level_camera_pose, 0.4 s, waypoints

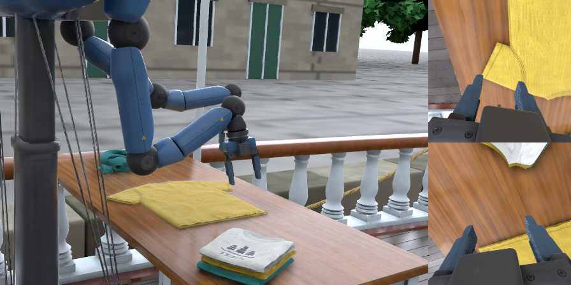R 121 427 1598, 22 97 -6, -94 20 -28, 77. L 84 435 2089, 0 100 0, -96 0 -28, 51. Base. Camera 612, 1 20 98, 100 -6 0
R530607650522597494406520472077 L521609772500600500404500472051 B500500500

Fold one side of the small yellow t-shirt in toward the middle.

R530632650 L521634772500600500404500472051
